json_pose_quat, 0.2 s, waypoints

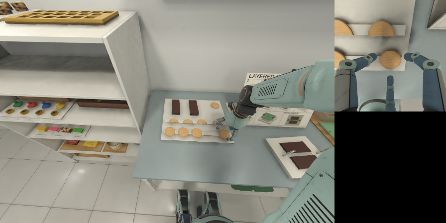R 390 -78 869, 0 0 -100, -47 -88 0, 71, tips 0 -43 147, 38 22 147, -38 22 147. Base. Camera 58 216 1400, 64 5 -76, 8 -100 0
{"arm": {"position": [0.390, -0.078, 0.869], "rotation": [0.001, -0.970, 0.244, 0.001], "gripper": 0.071, "thumb": [0.000, -0.043, 0.147], "index": [0.038, 0.022, 0.147], "middle": [-0.038, 0.022, 0.147]}, "base": [0.000, 0.000, 0.000]}

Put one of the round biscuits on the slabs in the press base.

{"arm": {"position": [0.391, -0.079, 0.852], "rotation": [0.001, -0.974, 0.227, 0.001], "index": [0.037, 0.022, 0.147]}}
